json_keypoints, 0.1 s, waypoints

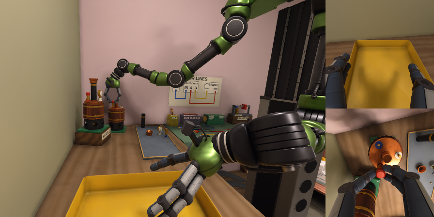R 690 -518 207, -1 0 -100, -100 5 1, 15, tips 0 -17 145, 12 15 146, -12 15 147. L 565 267 149, 81 -12 -58, -16 -99 -3, 126, tips 0 75 145, 12 -74 147, -12 -74 147. Base. Camera 640 551 361, -25 -95 -18, -97 25 6
{"right": {"points": [690.6, -518.5, 326.7, 707.0, -519.1, 206.5, 672.4, -517.5, 206.8], "thumb": [0.0, -16.8, 145.2], "index": [11.5, 15.0, 146.5], "middle": [-11.5, 14.8, 146.9]}, "left": {"points": [467.9, 281.3, 218.4, 553.2, 195.2, 147.3, 576.8, 339.3, 151.4], "thumb": [0.0, 75.2, 145.4], "index": [11.5, -74.1, 146.5], "middle": [-11.5, -74.1, 146.5]}, "base": [0.0, 0.0, 0.000]}

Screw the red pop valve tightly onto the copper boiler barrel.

{"right": {"points": [691.0, -516.4, 330.6, 705.1, -505.5, 210.4, 675.0, -528.5, 210.7], "thumb": [0.0, -17.3, 146.1], "middle": [-11.5, 14.6, 146.9]}, "left": {"points": [467.7, 281.3, 218.4, 553.0, 195.2, 147.5, 576.7, 339.3, 151.4]}, "base": [-0.3, 0.2, 0.000]}
